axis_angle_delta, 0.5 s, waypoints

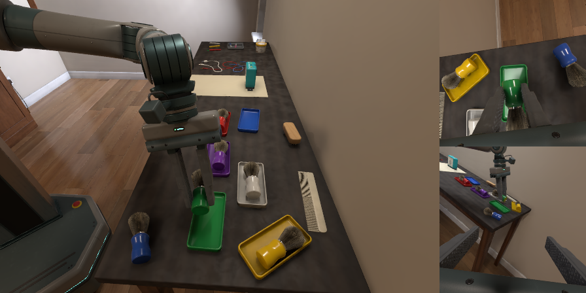R 640 -16 194, 31 90 -31, 94 -25 23, 128. L 717 468 85, 37 -10 -92, -65 -74 -18, 33. Camera 938 327 439, -57 50 -65, 66 75 -1

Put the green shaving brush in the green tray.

right position: 0.0 0.0 0.0; rotation: 0.76 -0.61 0.24 0.1
left position: 1.8 -1.1 -1.0; rotation: 0.18 -0.17 -0.97 6.4; gripper: 0.0
